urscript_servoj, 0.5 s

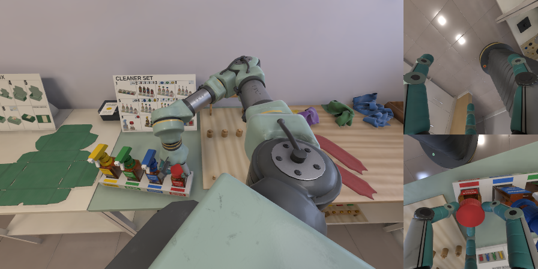R joints 84 59 -102 138 -134 97 -123, 331 -248 132, 0 0 -100, 99 -11 0, 49, tips 0 -33 146, 27 15 146, -28 17 146. L joints 140 85 -114 124 -126 141 -74, 304 430 349, 0 0 -100, 50 -87 0, 142, tips 0 82 147, 71 -41 147, -71 -41 147. Torso joints 422. Base. Head -52 47. Camera 73 -62 656, 41 -53 -74, -79 -61 0
servoj([1.4720, 1.0275, -1.7736, 2.4030, -2.3399, 1.6965, -2.1496]) # right
rq_move(168) # right
set_thumb([0.000, -0.033, 0.146]) # right
set_index([0.027, 0.015, 0.146]) # right
set_middle([-0.028, 0.017, 0.146]) # right
servoj([2.4517, 1.4826, -1.9876, 2.1596, -2.1960, 2.4611, -1.2836]) # left
rq_move(0) # left
set_thumb([0.000, 0.082, 0.147]) # left
set_index([0.071, -0.041, 0.147]) # left
set_middle([-0.071, -0.041, 0.147]) # left
set_torso([0.422])
set_base([0.000, 0.000, 0.0000])
set_head([-0.9089, 0.8263])

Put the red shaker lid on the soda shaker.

servoj([1.2770, 1.0338, -1.5361, 2.4015, -2.4267, 1.8600, -0.9689]) # right
rq_move(194) # right
set_thumb([0.000, -0.026, 0.144]) # right
set_index([0.018, 0.012, 0.144]) # right
set_middle([-0.021, 0.010, 0.144]) # right
set_base([0.000, 0.000, 0.0003])
set_head([-0.9067, 0.8261])
